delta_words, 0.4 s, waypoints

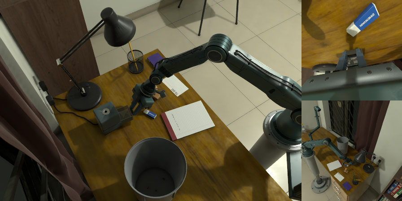R -89 1029 612, -48 85 -22, 41 -1 -91, 27. Camera 1064, -1 84 54, 100 1 0

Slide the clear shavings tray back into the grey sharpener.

R left 19 near 5 ccw 4 close 26
